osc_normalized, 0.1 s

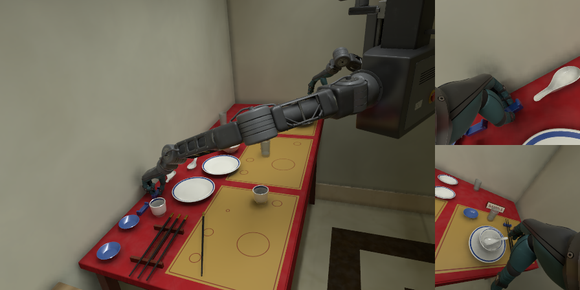R 470 -222 937, 0 0 -100, 100 0 0, 96, tips 15 -12 123, 21 106 124, 4 106 125, -13 107 122. L 536 751 777, 8 5 -100, -79 -61 -9, 14, tips 15 -31 124, 24 -60 126, 7 -60 126, -10 -40 65. Base. Camera -435 1099 1435, 74 -51 -44, -61 -79 -11

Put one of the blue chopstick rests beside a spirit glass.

[0.000, 0.000, 0.000, 0.000, 0.000, 0.000, -1.00, 0.000, 0.000, 0.000, 0.000, 0.000, 0.000, 0.000, 0.000, 0.000, 0.000, 0.000, 0.000, 0.003, -0.001, 0.021, 0.000, 0.000, 0.000, 0.99, 0.000, 0.000, 0.000, 0.000, 0.000, 0.000, 0.000, 0.000, 0.000, 0.000, 0.000, -0.008, 0.000, 0.000, 0.000]
